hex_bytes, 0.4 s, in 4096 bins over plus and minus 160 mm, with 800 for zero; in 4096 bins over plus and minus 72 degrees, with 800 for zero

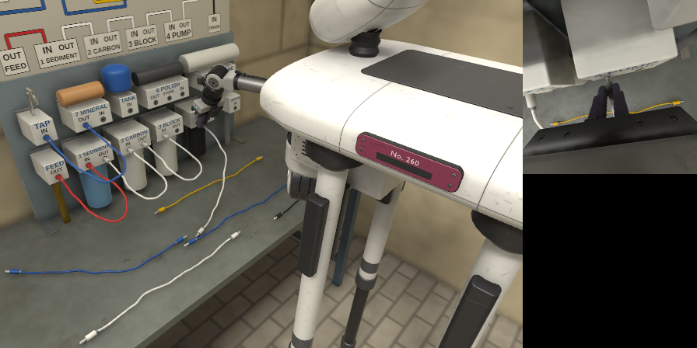R -200 648 1314, -32 90 30, 68 0 73, 12. Base. Camera 855, 2 55 83, 100 -3 0

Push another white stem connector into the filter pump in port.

8337F88077FF7C1801FFF800800800
